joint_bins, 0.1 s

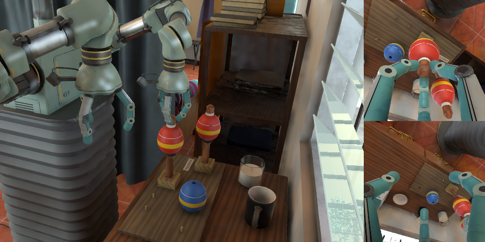R joints 122 58 -90 113 -115 136 98, 388 -302 1236, 0 0 -100, 0 100 0, 96, tips 0 -56 146, 48 28 146, -49 28 147. L joints 118 5 -106 86 -90 96 -164, 469 -41 1161, -1 0 -100, -87 49 0, 21, tips 0 19 146, 16 -9 146, -15 -10 146. Torso joints 440. Base. Camera 738 -867 1570, -25 87 -44, 95 30 5

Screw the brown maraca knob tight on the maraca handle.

128 128 128 128 128 128 128 173 128 128 128 128 128 128 128 128 128 128 128 128 127 128 128 132 12 128 130 129 132 127 130 124 127 130 128 128 128 128
